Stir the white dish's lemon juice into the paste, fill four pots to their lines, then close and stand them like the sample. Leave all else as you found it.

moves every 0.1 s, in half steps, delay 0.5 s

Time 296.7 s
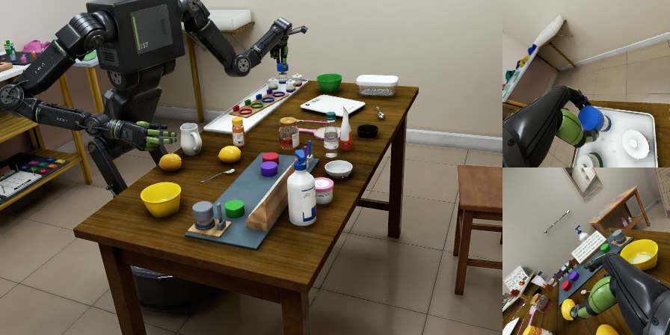C527 R424653618588526539541500409084t515497625i523595627m507596626r490540566l479539560e301626642 L524671844500600500520500402045t516485625i523425625m505425625r490457556l478459551e475648771

Ri500504498
Ri500504498
Ri500505498
Ri500505498 Lt501465490i499518496m501517494
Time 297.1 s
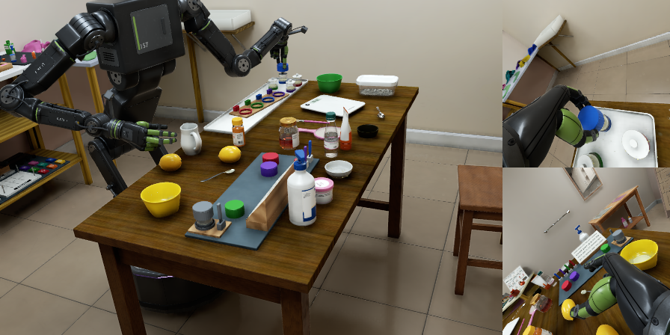C527 R424653618588526539541500409083t515497625i524595627m507596626r490540566l479539560e301626642 L524671844500600500520500402045t516485625i523425625m505425625r490457556l478459551e475648771

Ri500505498
Ri501504498
Ri501504498
Ri501504498
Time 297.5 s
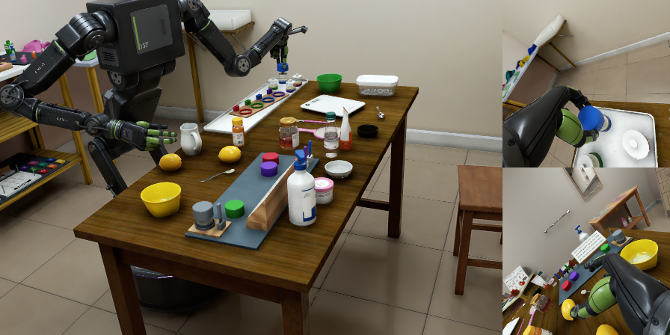C527 R424653618588526539541500409083t515497625i523595627m507596626r490540566l479539560e301626643 L524671844500600500520500402045t516485625i523425625m505425625r490457556l478459551e475648771

Ri500504498 L501500498
Ri500504498 L501504498t504465490i497517496m499518494
Ri500504498 L501506498
Ri500504498 L503508499
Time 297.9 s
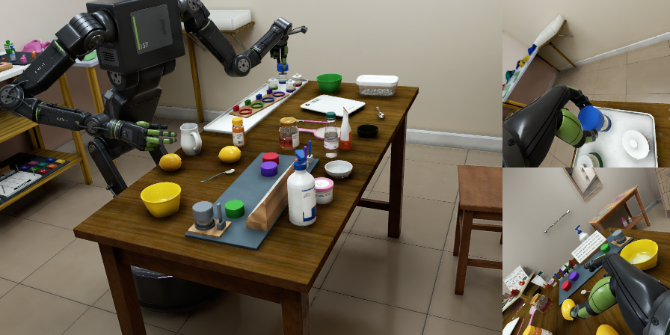C527 R424653618588526539541500409084t515497625i524595627m507596626r490540566l479539560e301626643 L524671844500600500520500402045t514485624i525425625m507424625r490457556l478459551e475648771

Ri500504498 L503510499
Ri501504498 L500508500
Ri501505498 L497508501
Ri501505498 L495508501
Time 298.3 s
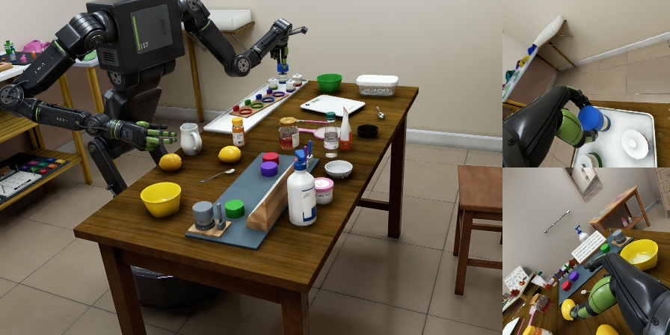C527 R424653618588526539541500409083t515497625i523595627m507596626r490540566l479539560e301626643 L524672843500600500520500402045t514485624i525425625m506424625r490457556l478459551e475648771

Ri500505498 L495508501t505465490
Ri500504498 L497508501
Ri500504498 L498510499
Ri500504498 L499510497
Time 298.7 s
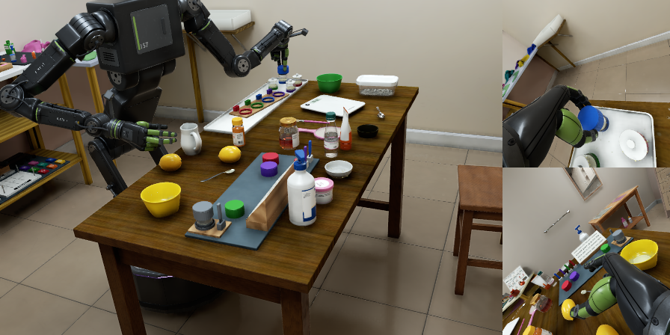C527 R424653618588526539541500409083t515497625i524595627m507596626r490540566l479539560e301626643 L524674844500600500520500402045t514485624i524425625m506425625r490457556l478459551e474649771

Ri500504498 L501510498
Ri501504498 L501508498
Ri501504498 L500498500
Ri501504498
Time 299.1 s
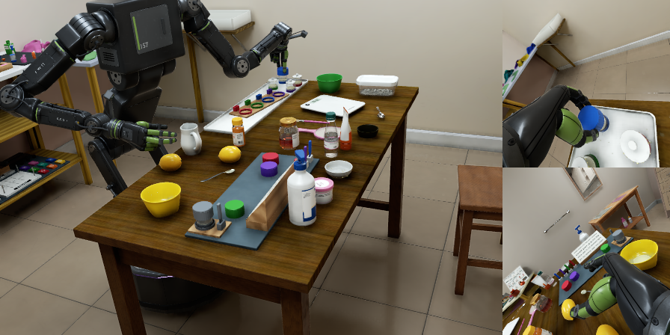C527 R424653618588526539541500409084t515497625i523595627m507596626r490540566l479539560e301626643 L524676844500600500520500402045t516485625i524425625m506425625r490457556l478459551e473649771

Ri500504498
Ri500504498
Ri500505498
Ri500505498
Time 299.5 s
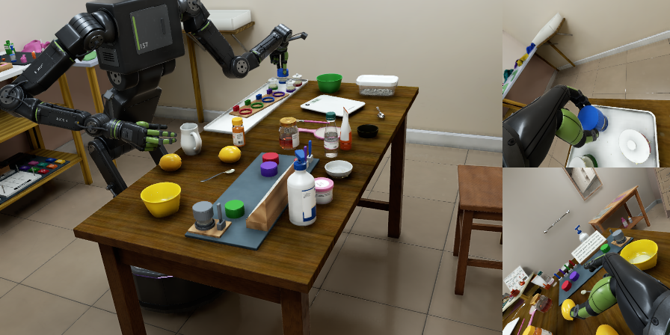C527 R423653618588526539541500409083t515497625i524595627m507596626r490540566l479539560e301626643 L523678844500600500520500402045t516485624i524425625m506425625r490457556l478459551e473650770

Ri501505498
Ri501504498
Ri501504498 Lt502465490i498518496
Ri500504498
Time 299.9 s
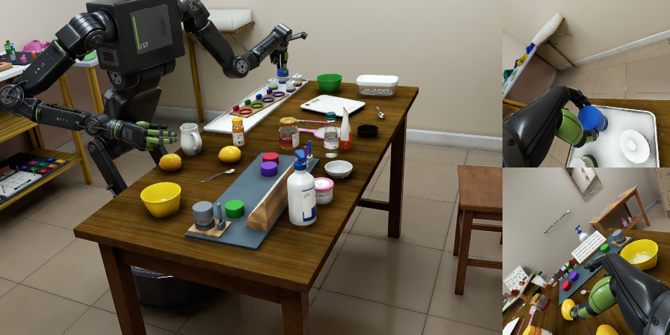C527 R424653618588526539541500409083t515497625i523595627m507596626r490540566l479539560e301626643 L524678844500600499520500402045t516485624i524425625m506425625r490457556l478459551e473650770

Ri500504498
Ri500504498
Ri500504498
Ri500504498
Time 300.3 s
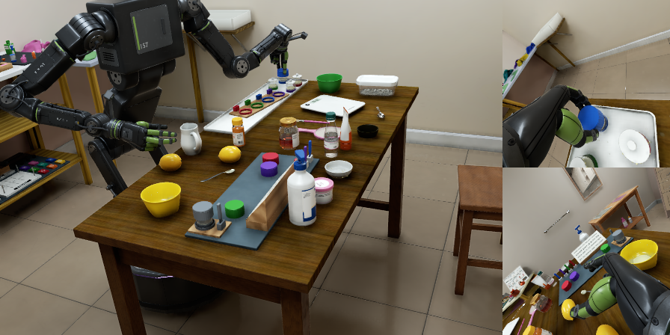C527 R424653618588526539541500409084t515497625i524595627m507596626r490540566l479539560e301626643 L524678844500600500520500402045t516485624i524425625m506425625r490457556l478459551e473650770

Ri500504498
Ri501505498 L501500498500506500500
Ri501505498 L501506498500532500500
Ri501505498 L499510497500560500500
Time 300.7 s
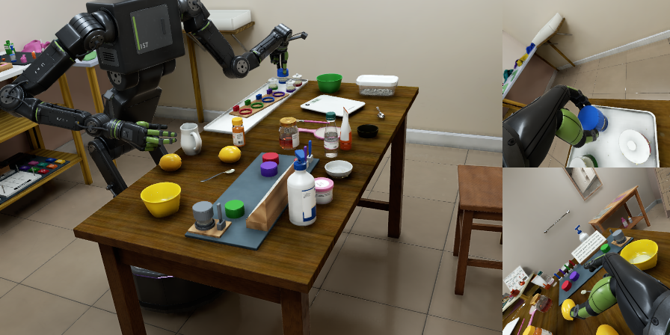C527 R424653618588526539541500409083t515497625i524595627m507596626r490540566l479539560e301626643 L524678844500600500520500402045t516485624i524425625m506425625r490457556l478459551e473649770

Ri500504498 L499512495498580499500
Ri500504498 L498514496498592499500
Ri500504498 L498516496497598501500
Ri500504498 L496518495499598502500
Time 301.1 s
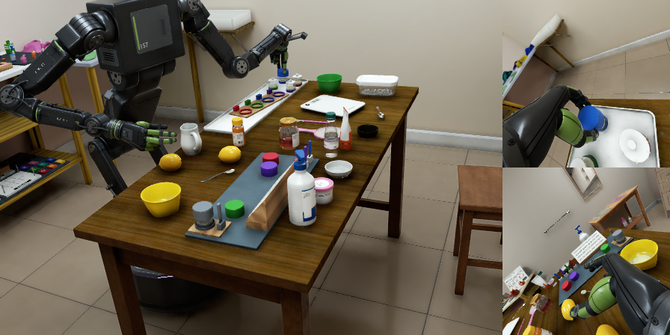C527 R424653618588526539541500409083t515497625i524595627m507596626r490540566l479539560e301626643 L524678844500600500516500401045t516485624i524425625m506425625r490457556l478459551e473650770

Ri501504498 L496518495499598502500
Ri501504498 L496518495497598501500
Ri501504498 L496520495496598502500t501466491
Ri500504498 L493520496496598502500
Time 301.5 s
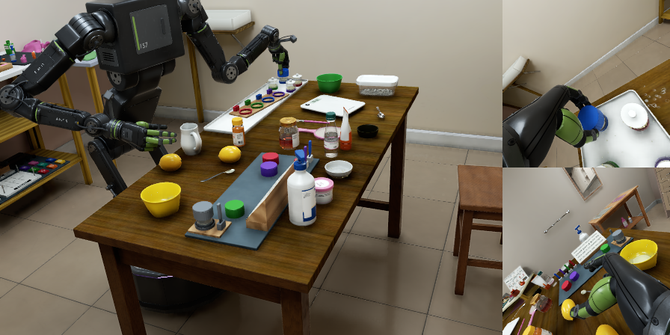C527 R423653618588526539541500409084t515497625i523595627m507596626r490540566l479539560e301626643 L524678844501600500457501410045t516484624i524425625m506425625r490457556l478459551e461655774

Ri500504498 L493518496496598502500
Ri500505498 L492520498499598502500
Ri500505498 L492520498499598502500
Ri500505498 L491518499498598503500
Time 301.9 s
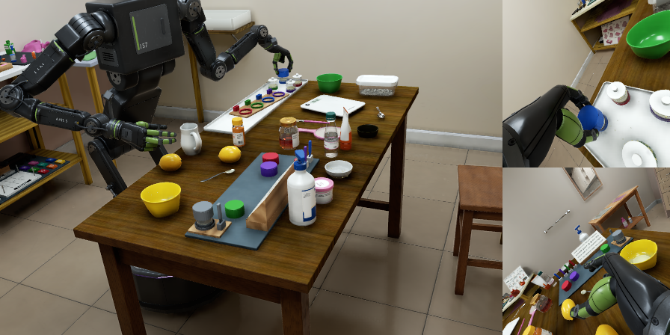C527 R423653618588526539541500409083t515497625i524595627m507596626r490540566l479539560e301626642 L524678844501600501408501460045t516484624i524424625m506424625r490457556l478459551e448654788

Ri501504498 L493518500498596503500
Ri501504498 L493518500498586503500
Ri501504498 L493518500499574502500
Ri500504498 L493518500499546502500
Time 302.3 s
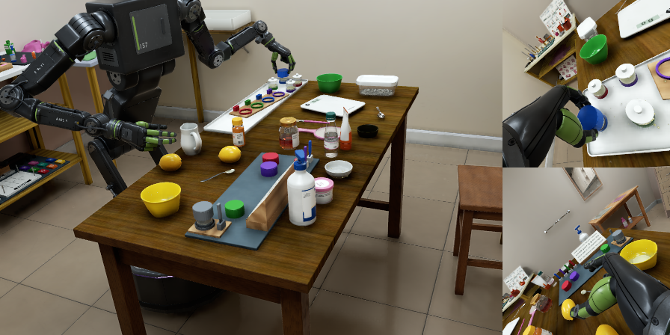C527 R423653618588526539541500409083t515497625i523595627m507596626r490540566l479539560e301626642 L524678844501600501405501530045t515484624i524424625m506424625r490457556l478459551e446644805

Ri500504498
Ri500504498
Ri500504498
Ri500504498 L493518500
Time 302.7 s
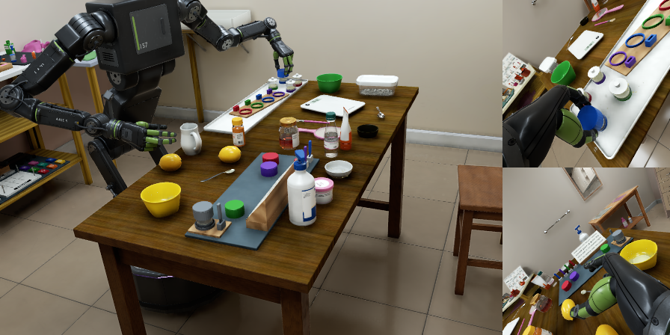C527 R423653617588526539541500409084t515497625i524595627m507596626r490540566l479539560e301626642 L524678844501600500438500579045t515484624i524425625m506424625r490457556l478459551e457629816

Ri501504498
Ri501505498
Ri501505498
Ri500505498
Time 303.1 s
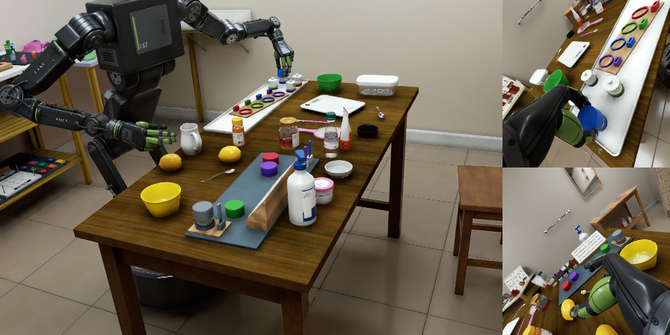C527 R423653617588526539541500409083t515497625i524595627m507596626r490540566l479539560e301626642 L524679844501600500455501590045t515484624i524425625m506424625r490457556l478459551e463623817

Ri500504498 L493516500
Ri500504498 L493502500
Ri500504498 L493490500
Ri500504498 L496488500499476502500t504466490m500518495
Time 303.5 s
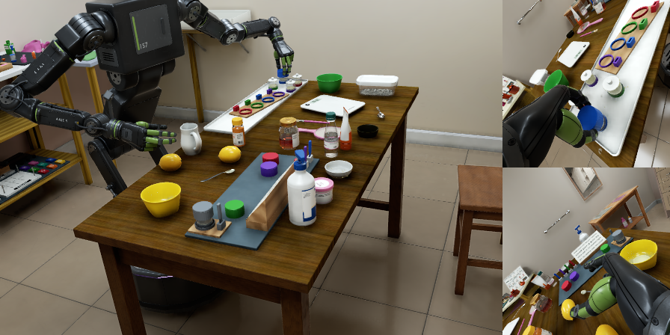C527 R423653617588526539541500409083t515497625i524595627m507596626r490540566l479539560e301626643 L524679844501600500455501590045t514484624i524425625m506424625r490457556l478459551e463623817

Ri501504498 L502490497500446500500
Ri501504498 L500496496502420501500
Ri501504498 L500496496502404501500e433580452
Ri500504498 L500496496500396500500
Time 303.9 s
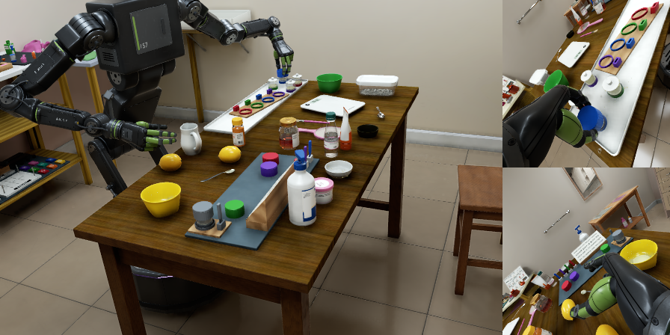C527 R424653618588526539541500409084t515497625i523595627m507596626r490540566l479539560e301626643 L523678844501600500455500589045t514484624i524425625m506424625r490457556l478459551e463623817

Ri500504498 L505498496500394500500
Ri500505498 L505498496500394500500e474560429
Ri500505498 L504496498500394500500
Ri500505498 L504496498502394501500
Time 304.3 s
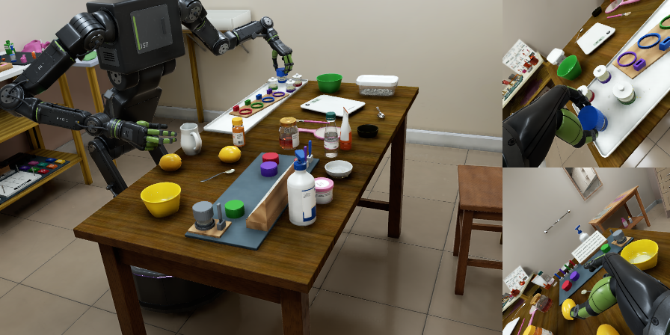C527 R424653618588526539541500409083t515497625i524595627m507596626r490540566l479539560e301626642 L523677844500600500421499561045t515484624i524425625m506424625r490457556l478459551e453633815

Ri501504498 L504498498502394501500e536534422
Ri501504498 L504498498502394501500
Ri501504498 L504498498502394501500
Ri500504498 L503496499501394503500
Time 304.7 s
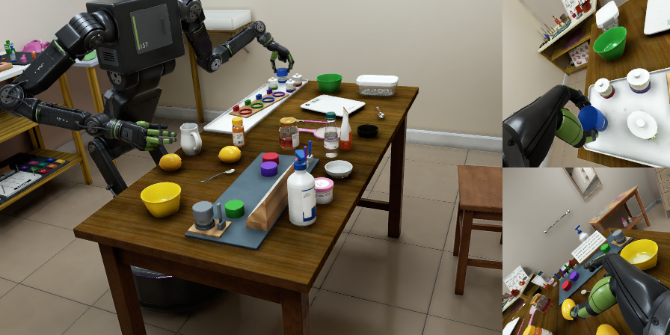C527 R424653618588526539541500409083t515497625i523595627m507596626r490540566l479539560e301626642 L523677844500600499401500487045t515484624i524425625m506424625r490457556l478459551e443648801

Ri500504498 L503498499501396503500
Ri500504498 L503496499501408503500
Ri500504498 L501498498501424503500
Ri500504498 L500506500501454503500t504465490i497519495
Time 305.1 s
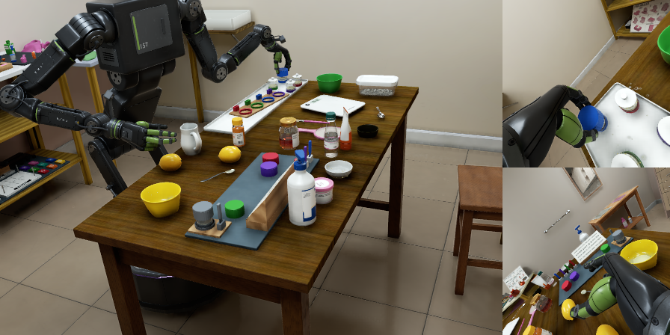C527 R424653618588526539541500409084t515497625i524595627m507596626r490540566l479539560e301626643 L523677844501600499439500421045t515484624i524425625m506424625r490457556l478459551e449655785

Ri501504498 L500514500
Ri501505498 L500512500
Ri501505498 L498506499500500500500
Ri500505498
